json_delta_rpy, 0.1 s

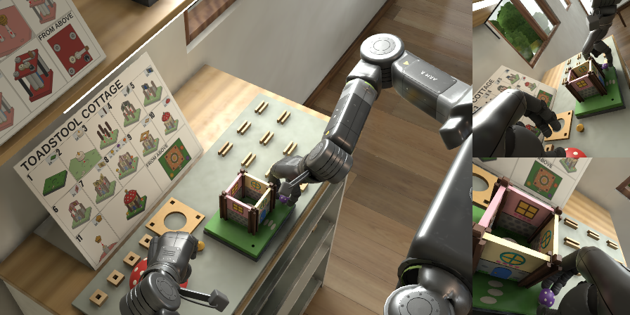R 390 -67 917, -4 3 -100, 95 -31 -5, 19, tips 16 29 124, 24 63 125, 7 63 125, -10 42 59, -22 40 53. L 430 255 1042, 13 -28 -95, -40 86 -31, 20, tips 15 -29 124, 24 -64 125, 6 -65 125, -10 -41 66, -21 -39 60. Base. Camera 41 686 2014, 35 -55 -76, -84 -54 0

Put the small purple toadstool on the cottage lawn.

{"right": {"grip": 0.16, "thumb": {"thumb_x": -1.0, "thumb_y": -3.1, "thumb_z": 1.0}, "index": {"index_x": 0.2, "index_y": 1.5, "index_z": 0.6}, "middle": {"middle_x": 0.0, "middle_y": 0.0, "middle_z": 1.0}}, "left": {"grip": 0.31, "thumb": {"thumb_x": 0.0, "thumb_y": 2.0, "thumb_z": 0.0}, "index": {"index_x": 0.0, "index_y": -3.0, "index_z": 0.0}, "middle": {"middle_x": 0.0, "middle_y": -3.0, "middle_z": 0.0}}}
